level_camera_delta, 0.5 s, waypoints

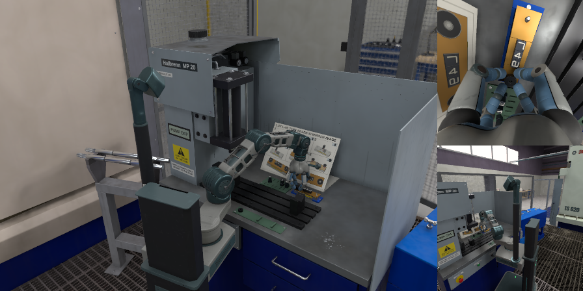R 389 998 1633, -1 100 0, -95 -1 -30, 28, tips 0 -24 157, 24 0 158, 0 23 158, -23 0 157. Base. Camera 1034, -2 42 91, 100 4 0

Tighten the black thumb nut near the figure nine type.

R501500499500508500478t500508499i490500497m500491497r509500498 B500500500
